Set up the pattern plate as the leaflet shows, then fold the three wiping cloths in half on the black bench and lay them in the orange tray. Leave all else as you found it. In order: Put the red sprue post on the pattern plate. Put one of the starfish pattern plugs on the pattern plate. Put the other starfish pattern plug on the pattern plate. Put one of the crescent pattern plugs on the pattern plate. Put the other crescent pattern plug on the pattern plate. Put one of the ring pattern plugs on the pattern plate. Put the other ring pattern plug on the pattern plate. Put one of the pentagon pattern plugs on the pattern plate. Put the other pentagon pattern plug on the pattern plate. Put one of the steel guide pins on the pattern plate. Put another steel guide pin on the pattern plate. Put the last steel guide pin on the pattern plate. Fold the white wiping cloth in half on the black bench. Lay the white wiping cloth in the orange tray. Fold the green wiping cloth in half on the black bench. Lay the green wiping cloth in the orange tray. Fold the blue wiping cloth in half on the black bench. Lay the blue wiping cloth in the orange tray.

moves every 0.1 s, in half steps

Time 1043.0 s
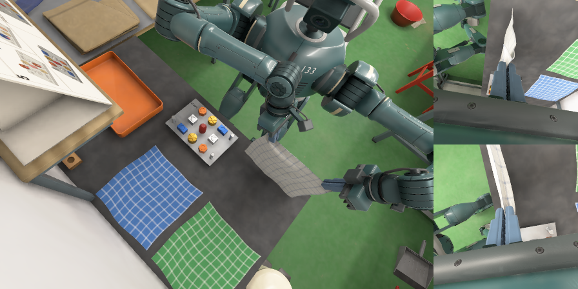C568 R569643314525594477432500426003e494599369 L603643281475594523433500426002e683614296

hold
R497502496 L497504496
R493506492 L493508492
R485514486 L486514484
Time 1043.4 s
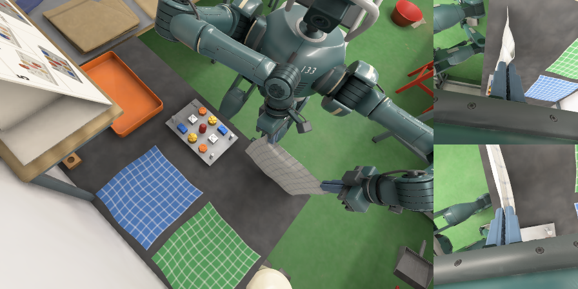C568 R568644313525594477432500426003e493599369 L602644280475594523433500426002e683614296

R480520478 L480518478
R475522474 L477520475
R475522474 L477522475
R475524474 L476524472e479492489
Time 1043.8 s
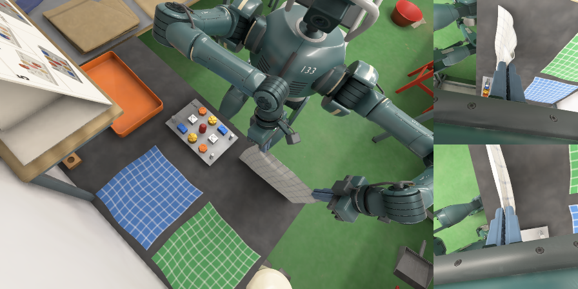C568 R563649307525594477432500426003e492603368 L597649275475594523433500426002e678614293

R474526473 L476528472
R473532475 L475530474
R474534473 L476534472
R474536473e496516495 L474536471
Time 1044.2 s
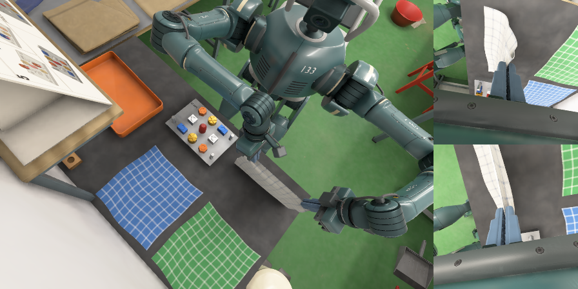C568 R557656301525594477432500426003e490608367 L591656269475594523433500426002e673613290

R474538473 L474536471
R473538475 L476536472
R474536473 L476536472
R475536474 L476536472
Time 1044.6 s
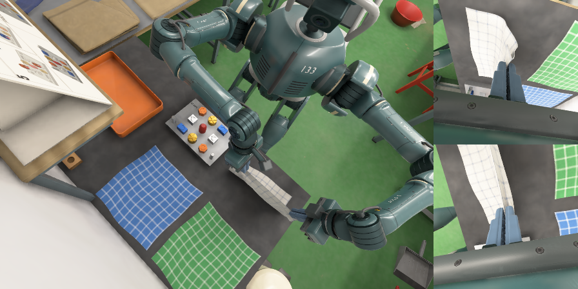C568 R551664295525594477432500426003e489613366 L585664263475594523432500426002e666615287

R475538474 L476538472
R474538473 L474538471
R474536473 L474536471
R474534476 L476534472
